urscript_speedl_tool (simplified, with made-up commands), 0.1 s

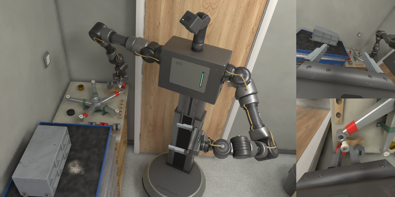R -169 1220 1614, -11 94 33, -95 0 -31, 24. L 162 878 782, -92 7 38, 36 -23 90, 110. Base. Camera 1360, 3 64 76, 100 -4 0

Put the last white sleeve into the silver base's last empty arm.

right: speedl(in_tool([0.021, -0.024, 0.005, 0.00, 0.00, 0.00]), a=5)
right: rq_move(254)
left: speedl(in_tool([0.000, 0.000, 0.000, 0.00, 0.00, 0.00]), a=5)
left: rq_move(0)
set_base([0.000, 0.000, 0.00])
